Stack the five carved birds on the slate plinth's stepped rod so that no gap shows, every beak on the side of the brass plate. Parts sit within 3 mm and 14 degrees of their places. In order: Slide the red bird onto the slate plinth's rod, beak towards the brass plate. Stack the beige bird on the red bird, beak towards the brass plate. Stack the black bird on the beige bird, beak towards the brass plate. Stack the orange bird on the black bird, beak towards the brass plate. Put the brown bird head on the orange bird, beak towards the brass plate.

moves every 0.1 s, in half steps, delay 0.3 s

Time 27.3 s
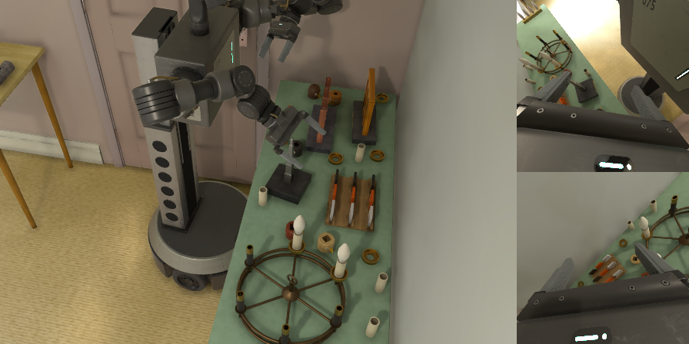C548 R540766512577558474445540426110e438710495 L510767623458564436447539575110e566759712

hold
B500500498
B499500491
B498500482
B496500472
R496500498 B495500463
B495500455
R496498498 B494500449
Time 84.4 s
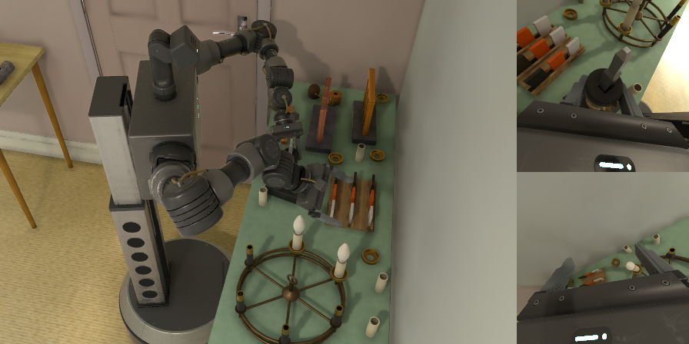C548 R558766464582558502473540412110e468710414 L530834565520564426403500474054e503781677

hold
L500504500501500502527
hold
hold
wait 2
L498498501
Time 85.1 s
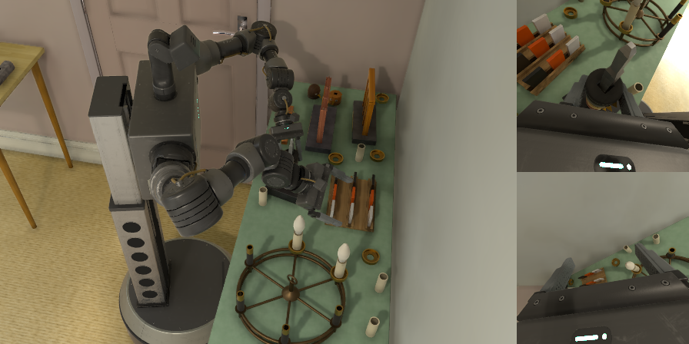C548 R558766464582558502473540412110e468710414 L530834565520564426403500474066e503782677

L496492509
L494480522
L489466541
L482454564
L476458584502494499500
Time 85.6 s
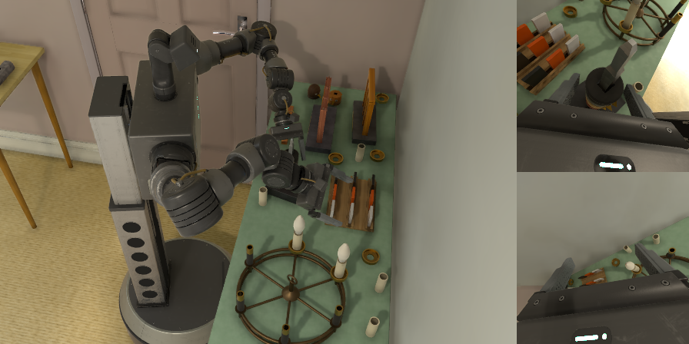C548 R558766464582558502473540412110e468710414 L530833566519565426403500474081e502780679

L470476599502488499500e409470575
L473498607500482500500
L482516611501478502500
L498526610503476501500
L516530609503476501500
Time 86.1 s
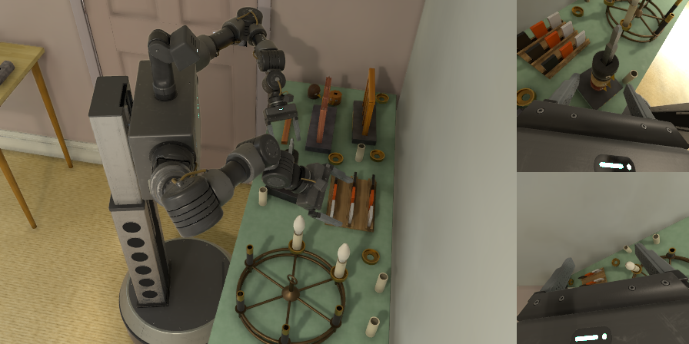C548 R558766464582558502473540412110e468710414 L524825586524565428405500468081e481773696

L529530608503474501500
L538528608501474502500
L544526606501474502500
L551524605504474502500e464492510
L554522603504474502500e480490505
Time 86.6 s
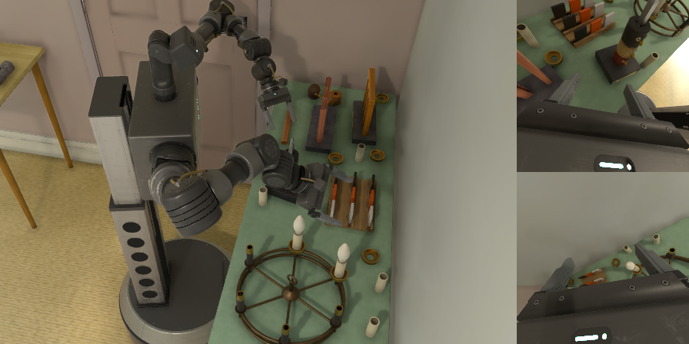C548 R558766464582558502473540412110e468710414 L527832614539566436414500448081e457775706

L557520601503474501500
L557520601503474501500
L559520600503474501500
L559518600501474502500
L561518599501474502500
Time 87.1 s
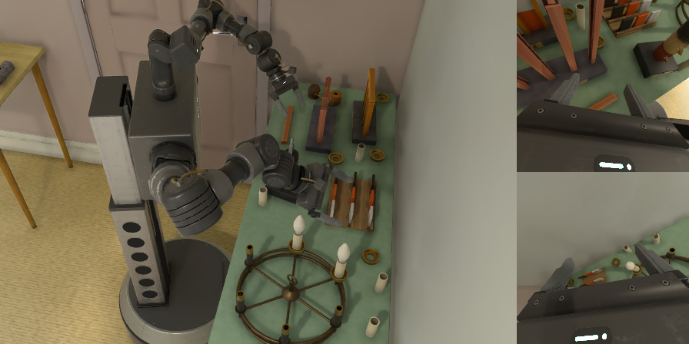C548 R558766464582558502473540412110e468710414 L540838642551568447428500430081e451773707

L564518599503474501500
L563518598503474501500
L564520597501474502500
L565522594501474502500
L565528587503476501500
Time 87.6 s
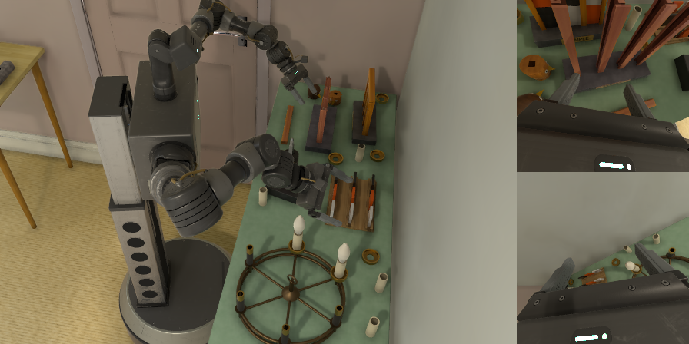C548 R558766464582558502473540412110e468710414 L555842668561569461446500416081e455775706

L564532581503480501500
L558536563501486502500
L545536536501492502500
L527528514
L511512503
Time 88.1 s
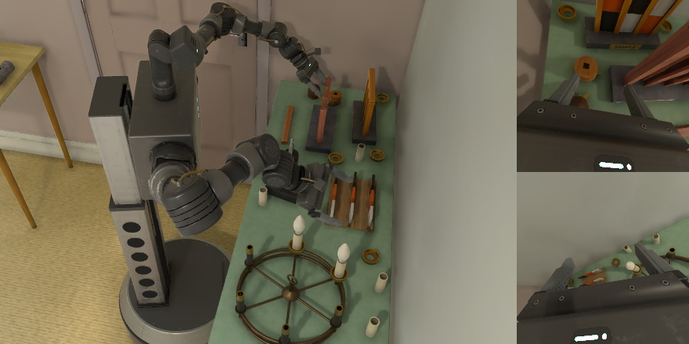C548 R558766464582558502473540412110e468710414 L571849691566570474464500407081e468780702

hold
hold
hold
hold
L502502499
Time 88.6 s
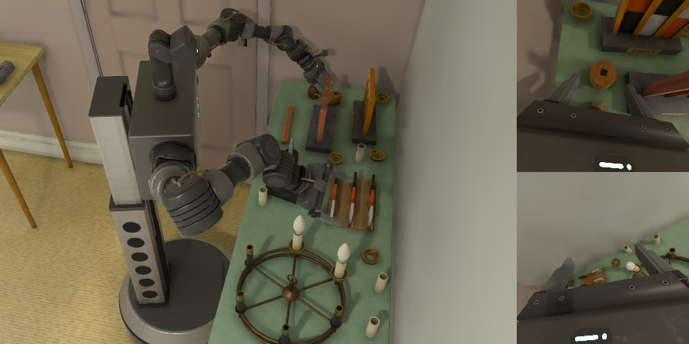C548 R558766464582558502473540412110e468710414 L576854694566571476466500406081e472782700

hold
hold
L499500498
hold
hold
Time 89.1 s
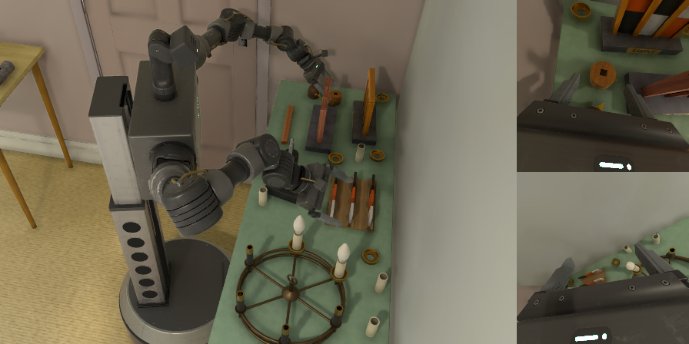C548 R558766464582558502473540412110e468710414 L576854694566571476466500406081e472782700

L501498497500494500490e497494502
L501496495501486502500e495492503
L500492493503478505500
L499492491502470508500
L501496490501466509500
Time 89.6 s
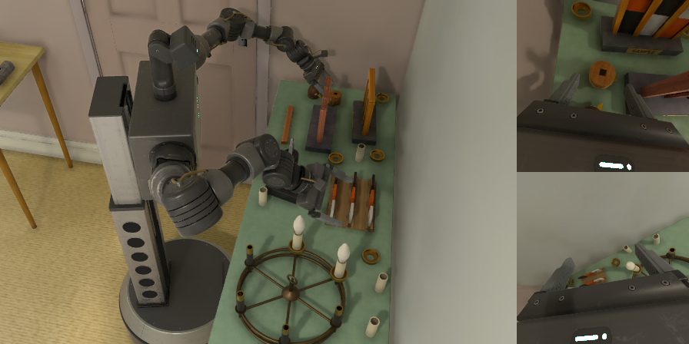C548 R558766464582558502473540412110e468710414 L576854693567571479470500405074e471781700

L502500492500468507500
L505504497501474506500
L504508500500482504500
L504506500
L500504500501498502500
